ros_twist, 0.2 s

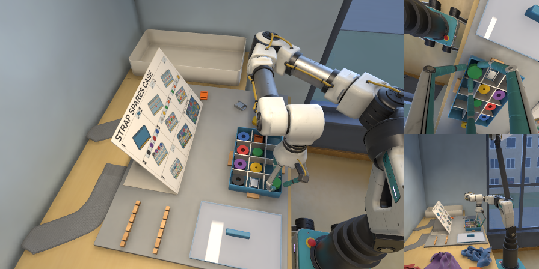R 323 -66 69, 0 0 -100, 98 -17 0, 35, tips 0 -21 197, 23 10 199, -23 10 199. Base. Camera 464 353 816, 14 -60 -79, -98 -18 -3

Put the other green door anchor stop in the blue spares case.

twist: {linear: {x: 0.000, y: 0.000, z: 0.000}, angular: {x: 0.00, y: 0.00, z: 0.00}}
gripper: {position: 0.042}
thumb: {thumb_x: 0.000, thumb_y: -0.041, thumb_z: 0.007}
index: {index_x: 0.048, index_y: 0.028, index_z: 0.010}
middle: {middle_x: -0.046, middle_y: 0.025, middle_z: 0.010}
cmd_vel: {linear: {x: 0.000, y: 0.000}, angular: {z: 0.00}}
